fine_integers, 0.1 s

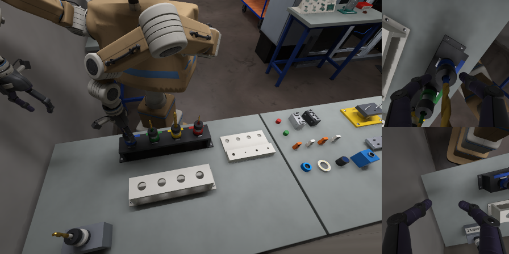R 417 -211 291, 0 0 -100, -21 98 0, 50, tips 0 -34 146, 0 33 147. L 352 47 155, 0 1 -100, -50 -86 0, 51, tips 0 34 146, 0 -34 147. Base. Camera 652 395 738, -57 -15 -81, -28 96 2
41749,-21079,29115,-3256,31241,55,4974,0,-3352,14598,0,3282,14653,35210,4732,15470,-30274,8175,45,5109,0,3394,14603,0,-3375,14669,0,0,0

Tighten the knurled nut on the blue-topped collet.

41758,-21092,29108,-3255,31240,63,5023,0,-3401,14601,0,3336,14655,35210,4731,15465,-30266,8198,48,4207,0,2894,14603,0,-2875,14669,0,1,0
